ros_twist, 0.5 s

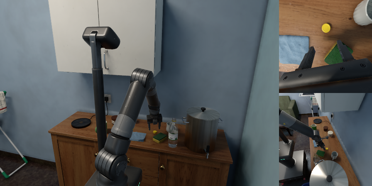R 119 603 74, -4 28 -96, 92 38 7, 65. Camera 383 -641 765, -28 91 -31, 96 29 0

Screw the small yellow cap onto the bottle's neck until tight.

twist: {linear: {x: -0.009, y: 0.091, z: -0.021}, angular: {x: -0.49, y: -0.08, z: 0.05}}
gripper: {position: 0.059}
